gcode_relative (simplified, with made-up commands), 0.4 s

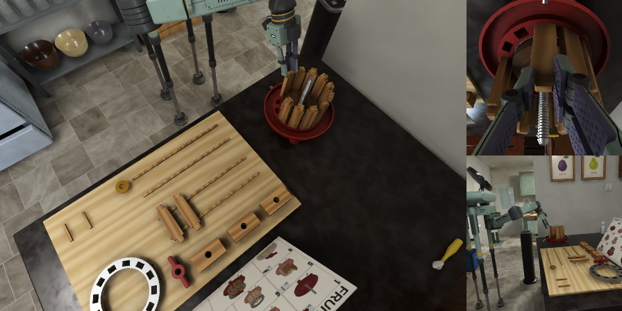R 730 103 933, 41 3 -91, -10 100 -1, 19. Base. Camera 1126 -355 1551, -34 22 -91, 53 85 0

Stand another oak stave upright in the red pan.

G91 G1 X0.0 Y0.0 Z-0.7 A-0.1 B-0.2 C0.0 S34.4
